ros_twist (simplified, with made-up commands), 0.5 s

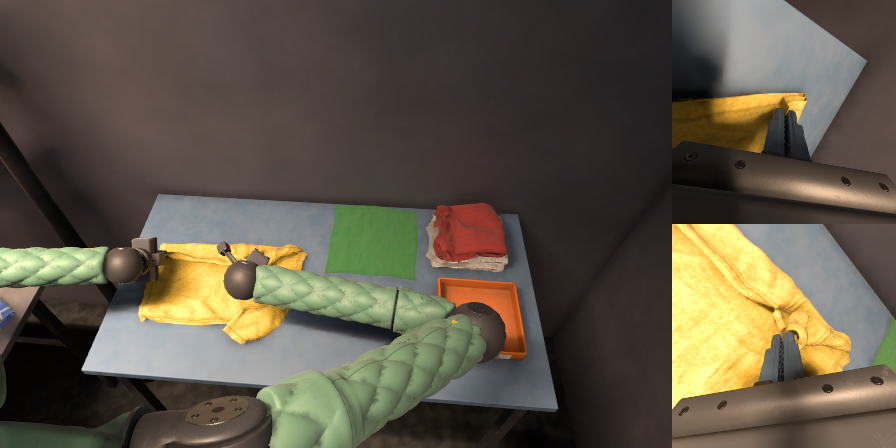R 650 -245 52, 67 -2 -74, 54 -68 50, 3. L 747 6 28, 65 -16 -74, 74 -9 67, 3. Base. Camera -86 -366 1097, 63 -9 -77, -15 -99 -1

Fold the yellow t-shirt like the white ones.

right_twist: {linear: {x: -0.011, y: 0.020, z: -0.035}, angular: {x: -0.48, y: 0.08, z: 0.16}}
right_gripper: {position: 0.004}
left_twist: {linear: {x: 0.000, y: 0.000, z: 0.000}, angular: {x: 0.00, y: 0.00, z: 0.00}}
left_gripper: {position: 0.005}
cmd_vel: {linear: {x: 0.000, y: 0.000}, angular: {z: 0.000}}
